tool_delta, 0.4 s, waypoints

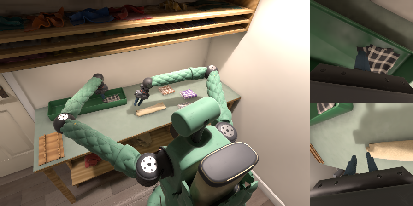R -105 944 1005, -42 89 -21, 80 46 39, 29. L -419 997 1136, 1 100 6, 84 -4 54, 0. Base. Camera 1045, 3 68 74, 100 -4 0

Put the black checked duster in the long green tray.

R500500500 L500495526500500498500 B500500500
